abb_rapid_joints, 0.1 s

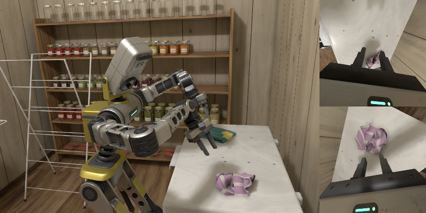R joints 99 38 -86 114 -107 86 -59, 481 -105 1012, 49 5 -87, -61 -69 -38, 37. L joints 113 47 -89 121 -92 85 161, 430 135 1058, 44 -9 -89, 89 -6 44, 40. Torso joints 368. Base. Camera 570 -1160 1535, -26 92 -30, 97 26 -4
T_ROB_R: MoveAbsJ [99.0,37.8,-86.0,113.5,-107.3,85.7,-58.6], vmax, fine, tool0;
T_ROB_R: g_MoveTo 36.7;
T_ROB_L: MoveAbsJ [112.6,46.9,-89.4,121.4,-91.6,84.6,161.0], vmax, fine, tool0;
T_ROB_L: g_MoveTo 40.1;
Set_torso [368.1];
Set_base [0.0,0.0,0.0];

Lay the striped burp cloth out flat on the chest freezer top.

T_ROB_R: MoveAbsJ [95.9,36.0,-87.1,112.0,-113.0,83.2,-50.1], vmax, fine, tool0;
T_ROB_L: MoveAbsJ [112.5,46.9,-89.4,121.4,-91.6,84.6,160.9], vmax, fine, tool0;
